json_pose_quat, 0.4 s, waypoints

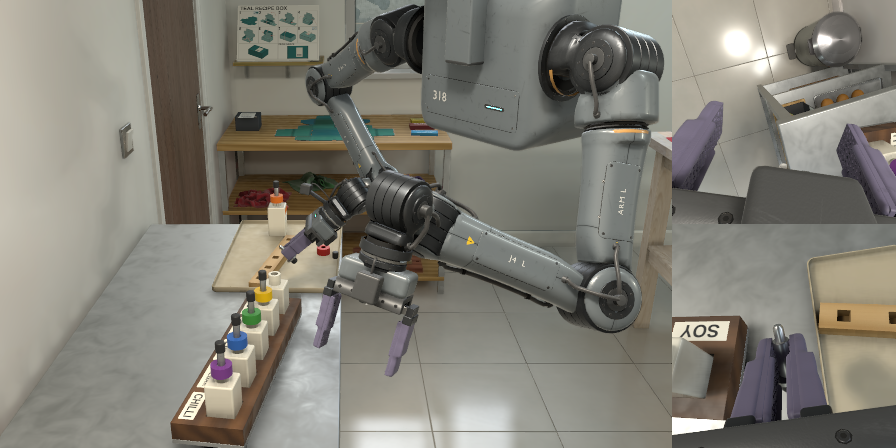R 203 -446 979, 64 -42 -65, -55 -83 0, 11. L 489 220 1142, 33 1 -94, 50 -85 17, 94. Camera 967 874 1640, -52 -77 -36, -82 57 -1
{"right": {"position": [0.203, -0.446, 0.979], "rotation": [0.120, 0.870, -0.262, 0.401], "gripper": 0.011}, "left": {"position": [0.489, 0.220, 1.142], "rotation": [0.041, 0.948, 0.270, 0.163], "gripper": 0.094}}

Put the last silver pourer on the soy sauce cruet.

{"right": {"position": [0.224, -0.429, 0.993], "rotation": [0.099, 0.845, -0.171, 0.498], "gripper": 0.000}, "left": {"position": [0.490, 0.220, 1.142]}}
